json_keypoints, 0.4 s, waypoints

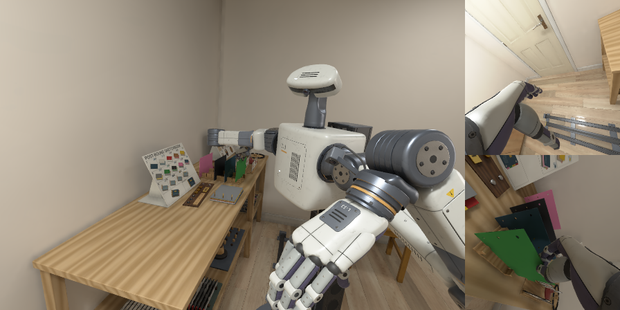R 4 -772 164, -37 -44 -82, 77 -64 0, 0, tips 15 43 123, 23 53 125, 7 53 125, -10 40 61, -21 40 55. L 388 463 334, 0 0 -100, -100 0 0, 96, tips 15 12 123, 21 -106 124, 4 -106 125, -13 -107 122, -28 -104 102. Base. Camera 592 676 590, -32 -91 -25, -95 32 5
{"right": {"points": [47.8, -719.2, 262.5, -3.7, -765.7, 164.1, 11.6, -778.6, 164.1], "thumb": [15.1, 42.6, 123.5], "index": [23.4, 53.0, 124.8], "middle": [6.6, 52.8, 124.8], "ring": [-10.0, 40.3, 60.7], "little": [-21.1, 40.1, 54.8]}, "left": {"points": [387.9, 463.2, 453.6, 329.9, 463.3, 333.6, 445.9, 463.3, 333.5], "thumb": [15.0, 12.0, 123.1], "index": [21.1, -105.7, 124.2], "middle": [4.0, -106.2, 125.3], "ring": [-12.6, -106.9, 121.5], "little": [-28.2, -104.4, 102.2]}, "base": [0.0, 0.0, 0.000]}

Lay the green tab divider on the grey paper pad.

{"right": {"points": [62.0, -702.1, 364.2, 10.3, -748.5, 265.8, 25.6, -761.3, 265.8], "thumb": [22.3, 86.1, 93.4], "index": [18.1, 30.3, 112.4], "middle": [3.7, 30.1, 110.3], "ring": [-10.0, 41.4, 57.0], "little": [-21.4, 41.0, 52.2]}, "left": {"points": [387.8, 463.8, 453.4, 329.8, 463.8, 333.4, 445.8, 463.8, 333.4]}, "base": [0.3, 0.2, 0.000]}
